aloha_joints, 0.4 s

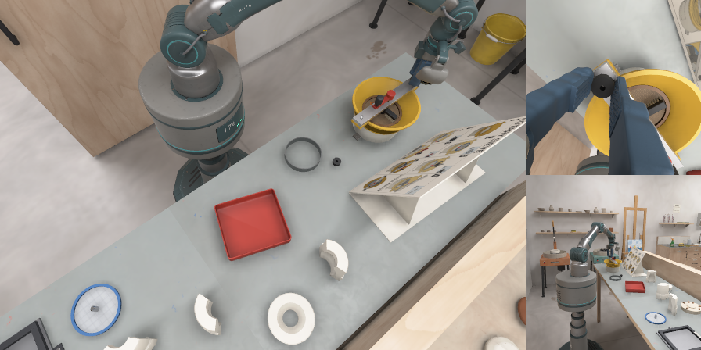R joints -34 52 62 0 65 -167, 619 394 153, 0 0 -100, 35 -94 0, 26. Torso joints 258. Base. Camera 640 -478 928, -26 36 -90, 81 58 0
[-0.589, 0.912, 1.081, 0.003, 1.142, -2.913, 0.29, 0.258, 0.000, 0.000, 0.000]

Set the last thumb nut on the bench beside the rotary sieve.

[-0.605, 0.883, 1.070, 0.001, 1.182, -2.772, 0.00, 0.258, 0.000, 0.000, 0.000]
